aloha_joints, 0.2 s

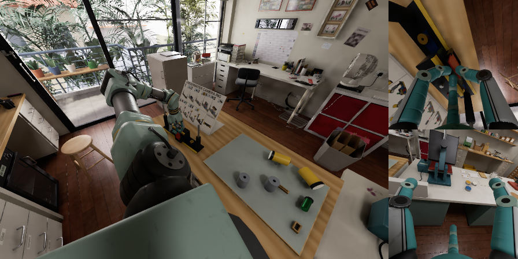R joints 137 53 106 124 47 129 58, 272 -543 280, 95 10 -29, 2 -97 -25, 142, tips 0 -82 147, 71 41 147, -71 41 147. L joints 54 104 -90 85 -92 62 161, 208 701 104, 6 0 -100, -92 -39 -5, 10, tips 0 14 147, 11 -7 146, -11 -7 146. Torso joints 488. Base. Head 66 41. Camera 56 78 672, 30 69 -66, 92 -40 0
[0.939, 1.823, -1.572, 1.479, -1.597, 1.082, 2.817, 0.07, 0.000, 0.014, 0.147, 0.011, -0.007, 0.146, -0.011, -0.007, 0.146, 2.396, 0.930, 1.841, 2.157, 0.828, 2.257, 1.013, 1.00, 0.000, -0.082, 0.147, 0.071, 0.041, 0.147, -0.071, 0.041, 0.147, 0.488, 0.000, 0.000, 0.000, 1.158, 0.720]

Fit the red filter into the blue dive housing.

[0.918, 1.824, -1.512, 1.480, -1.652, 1.188, 2.814, 0.08, 0.000, 0.014, 0.147, 0.012, -0.007, 0.147, -0.012, -0.007, 0.147, 2.397, 0.927, 1.839, 2.158, 0.827, 2.258, 1.014, 1.00, 0.000, -0.082, 0.147, 0.071, 0.041, 0.147, -0.071, 0.041, 0.147, 0.487, 0.000, 0.000, 0.000, 1.158, 0.720]
